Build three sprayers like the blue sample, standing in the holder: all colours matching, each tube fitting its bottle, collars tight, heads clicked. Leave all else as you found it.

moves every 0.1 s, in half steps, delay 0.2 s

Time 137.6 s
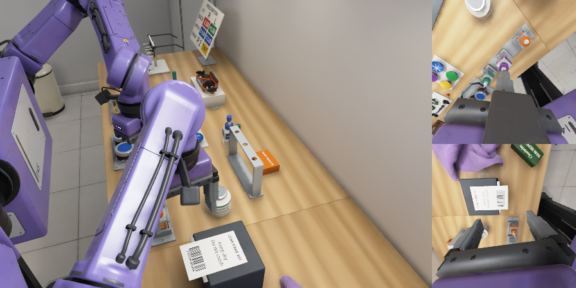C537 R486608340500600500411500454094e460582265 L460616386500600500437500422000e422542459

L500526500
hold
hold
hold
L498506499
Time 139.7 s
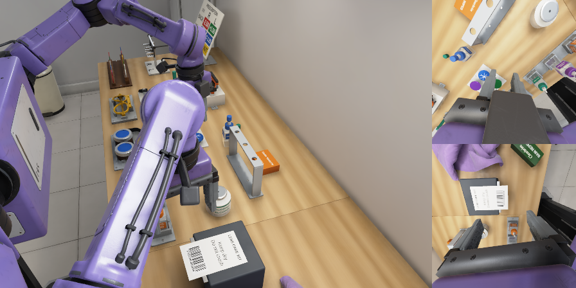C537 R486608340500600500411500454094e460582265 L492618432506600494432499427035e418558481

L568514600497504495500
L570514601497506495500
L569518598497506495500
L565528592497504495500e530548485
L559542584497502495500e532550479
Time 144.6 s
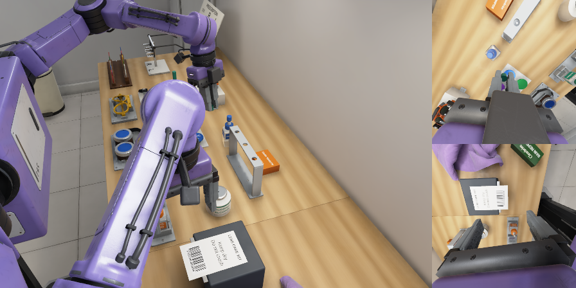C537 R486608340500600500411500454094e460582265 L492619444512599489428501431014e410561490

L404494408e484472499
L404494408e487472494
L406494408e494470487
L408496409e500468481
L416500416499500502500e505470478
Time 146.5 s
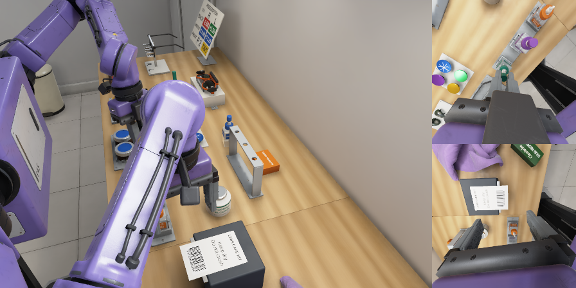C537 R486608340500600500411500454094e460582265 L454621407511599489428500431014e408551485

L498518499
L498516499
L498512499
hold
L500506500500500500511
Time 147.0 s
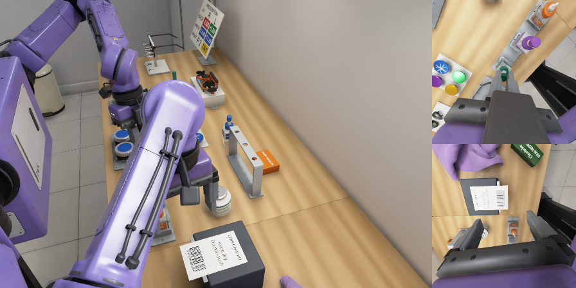C537 R486608340500600500411500454094e460582265 L454623406511599489428500431014e409551485

L500502500
L500496500
L500474500
L500458500501500503500
L500466500506500506500
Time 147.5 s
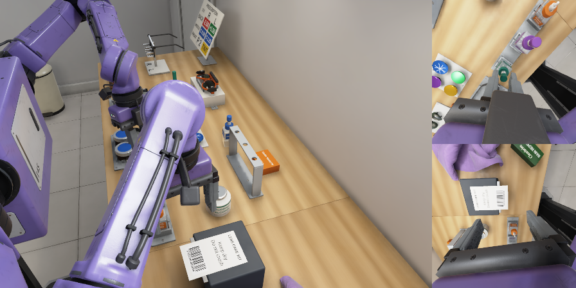C537 R486609340500600500411500454094e460582265 L454623406511599489428500431025e409551485

L499486502513500513500
L499500502516500516500e526486466
L499504502516500516475
L497506501511500512500
L497510501
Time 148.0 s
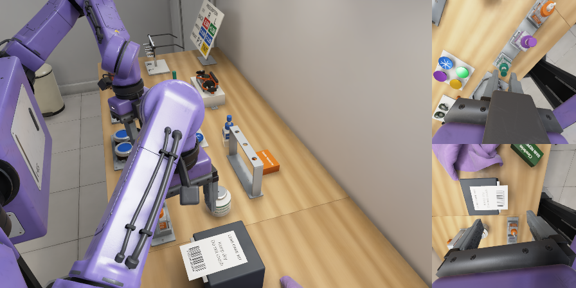C537 R486608340500600500411500454094e460582265 L454619407504600496428500431025e411547480

L500514500
L500516500
L500518500
L500518500
L500520500
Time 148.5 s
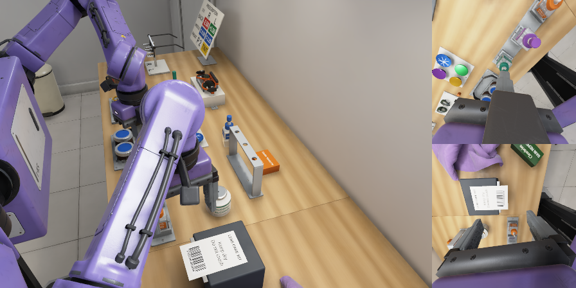C537 R486608340500600500411500454094e460582265 L454621407500600500428500431000e413547478

L500524500
L500520500
hold
hold
L499506502
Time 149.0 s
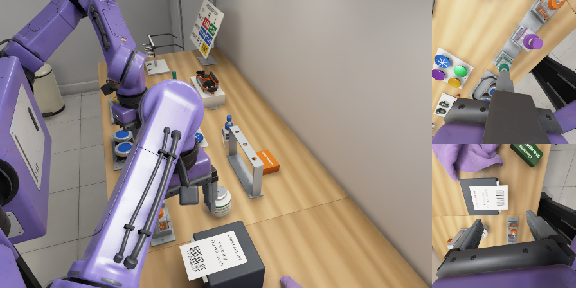C537 R485608340500600500411500454094e460582265 L454623407501600500428500431000e413547478

L499494502e499502502
L499484504500502500500e494500504
L498476512500504500500
L495476534500510500500
L495482559500518500535
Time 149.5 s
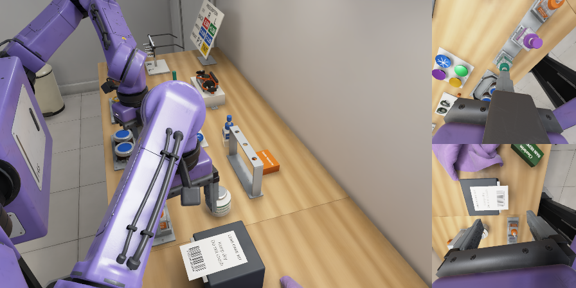C537 R486609340500600500411500454094e460582265 L454620407500600500427500432000e412547479

L492498588500526500500e449532566
L491514606500532500500e440548575
L490524615500536500500e434558573
L488530616502536501500e428560567
L488530614502536501500e424560559
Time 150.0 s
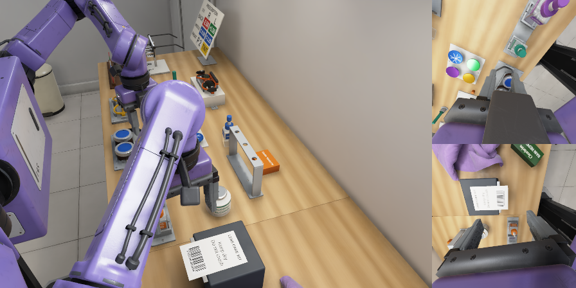C537 R486608340500600500411500454094e460582265 L452621429500600499413500450035e400555493

L490532615502536501500e423558551
L490532615502536501500e423558542
L490534616502534501500
L490538615503534499500
L489542612503534499500
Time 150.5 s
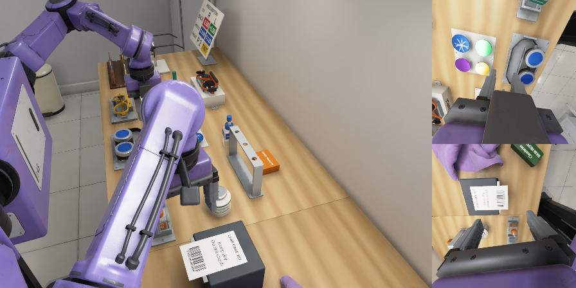C537 R486608340500600500411500454094e460582265 L449628456500600499403500477035e383568504

L489548604502532501500
L492548596500530500500
L494550572500522500500
L497546549502514501500
L498536525
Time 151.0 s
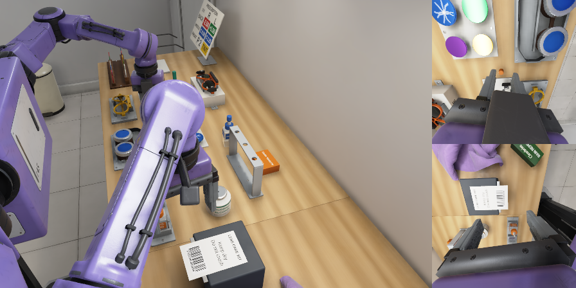C537 R486608340500600500411500454094e460582265 L447638476500600499400500498035e369578507

L499526508
L500514500501502498500
hold
L500500500
hold
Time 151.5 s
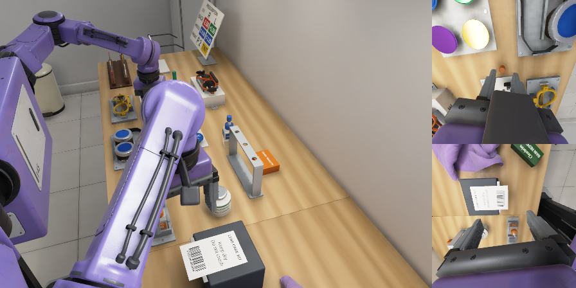C537 R486608340500600500411500454094e460582265 L447644479500600500400500502035e368579507

hold
L503508499
L504520499
L505532497
L505538497500498500500
L503532499
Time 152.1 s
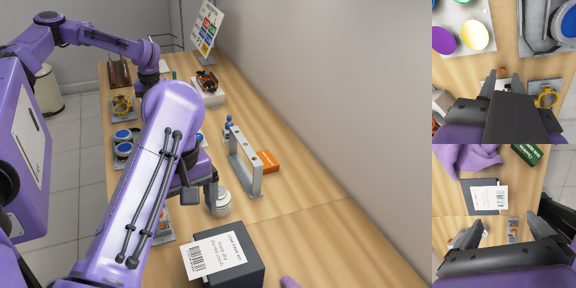C537 R486608340500600500411500454094e460582265 L448647479500600500400500502035e370580507

L502522501
hold
hold
hold
L498500499500500500465
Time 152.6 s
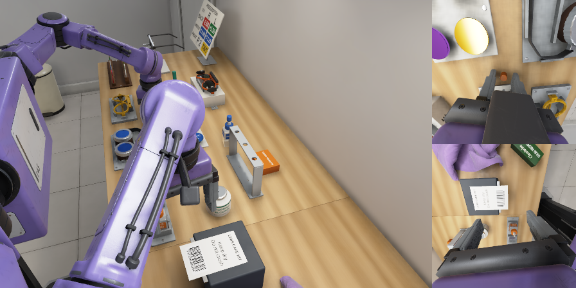C537 R486608340500600500411500454094e460582265 L448651479500600500400500501035e371580507

hold
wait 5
L500494500
L501486498
L503466490
L506448477e509492499
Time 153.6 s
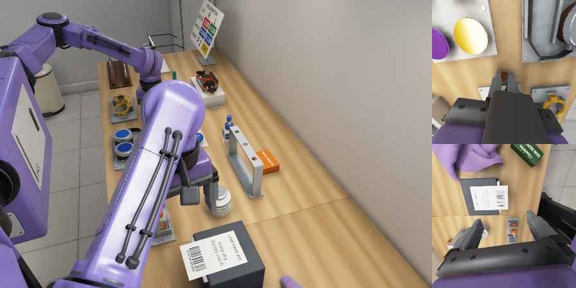C537 R486608340500600500411500454094e460582265 L448651479500600500400500501014e371580507

L507432452
L511426428
L514422412
L517426402
L518438394
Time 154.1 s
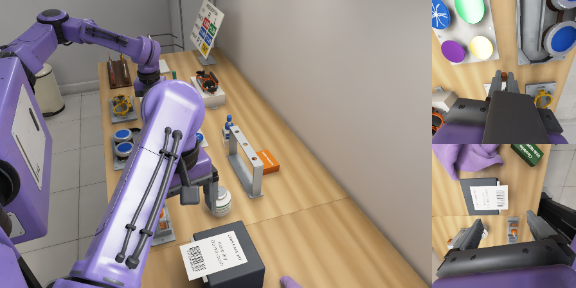C537 R486608340500600500411500454094e460582265 L450637469500600500400500501014e376575506

L519448390e579452471
L519460384e583456464
L520466380e586456456
L521470378e587456446
L521470378e585456439
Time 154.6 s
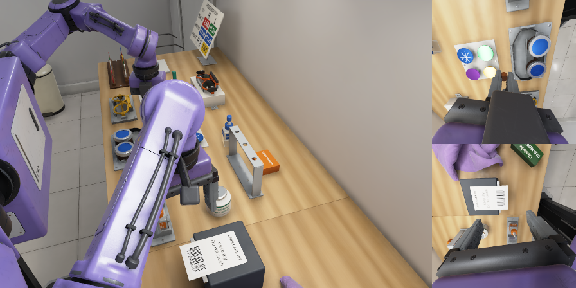C537 R486608340500600500411500454094e460582265 L454624444500600501400500501014e394563499

L521470378e581458432
L521470378e577460424
L521470378e573464417
L522470379e567466410
L523472377e560470406
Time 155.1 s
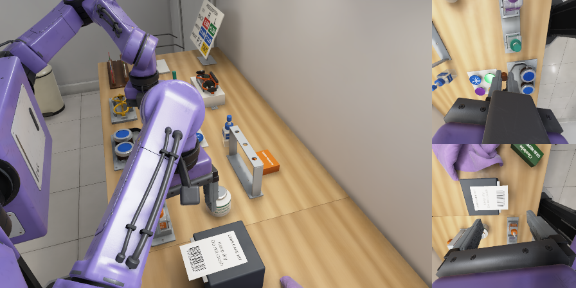C537 R486608340500600500411500454094e460582265 L459618416500600501400500501014e413553483

L521474377e555476402
L521488378e552488399
L522502381e550498398
L522526387e547512402
L521546395e543524407
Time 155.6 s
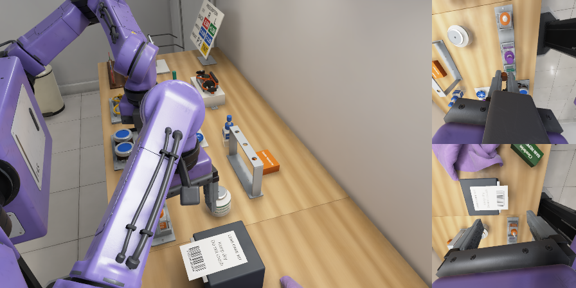C537 R486609340500600500411500454094e460582265 L463613388500600501400499501014e426548459

L518558413e535532423
L513558435e527532442
L508544463e519526468
L505530485
L503516499
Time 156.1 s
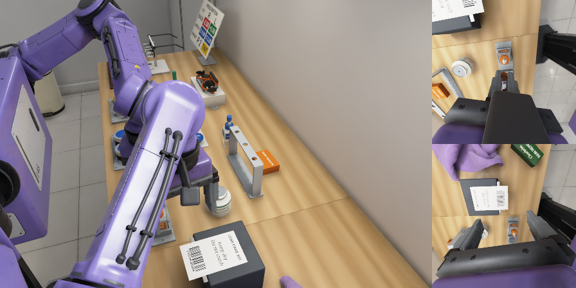C537 R486609340500600500411500454094e460582265 L467623367500600501400500501014e434554442

hold
hold
hold
L500500500
hold
hold
